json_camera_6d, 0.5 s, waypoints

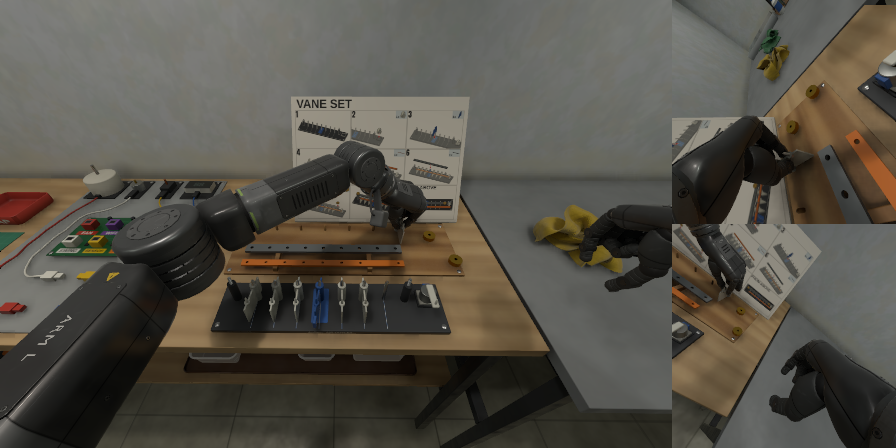R 380 63 367, 1 74 67, 1 -67 74, 21, tips 15 21 124, 15 72 125, 6 43 74, -10 40 66, -21 39 59. L 154 2 599, 5 54 84, -99 12 -1, 0, tips 15 -39 124, 17 -51 126, 6 -43 72, -10 -40 63, -21 -39 57. Base. Head 0 32. Camera 1265, 0 -74 -67
{"right": {"position": [0.380, 0.063, 0.367], "rotation": [-1.000, -0.002, 0.014, 0.012, -0.669, 0.743], "gripper": 0.021, "thumb": [0.015, 0.021, 0.124], "index": [0.015, 0.072, 0.125], "middle": [0.006, 0.043, 0.074], "ring": [-0.010, 0.040, 0.066], "little": [-0.021, 0.039, 0.059]}, "left": {"position": [0.154, 0.002, 0.599], "rotation": [0.107, 0.833, -0.542, -0.993, 0.118, -0.014], "gripper": 0.000, "thumb": [0.015, -0.039, 0.124], "index": [0.017, -0.051, 0.126], "middle": [0.006, -0.043, 0.072], "ring": [-0.010, -0.040, 0.063], "little": [-0.021, -0.039, 0.057]}, "base": [0.000, 0.000, 0.000], "head": [0.000, 0.559]}

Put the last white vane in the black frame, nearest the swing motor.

{"right": {"position": [0.381, 0.063, 0.366], "rotation": [-1.000, -0.002, 0.014, 0.012, -0.669, 0.743], "gripper": 0.021, "thumb": [0.015, 0.021, 0.124], "index": [0.015, 0.072, 0.125], "middle": [0.006, 0.043, 0.074], "ring": [-0.010, 0.040, 0.066], "little": [-0.021, 0.039, 0.059]}, "left": {"position": [0.147, -0.029, 0.538], "rotation": [0.107, 0.834, -0.542, -0.993, 0.119, -0.014], "gripper": 0.001, "thumb": [0.016, -0.051, 0.120], "index": [0.018, -0.040, 0.122], "middle": [0.006, -0.043, 0.067], "ring": [-0.010, -0.040, 0.059], "little": [-0.020, -0.040, 0.053]}, "base": [0.000, 0.000, 0.000], "head": [-0.001, 0.559]}
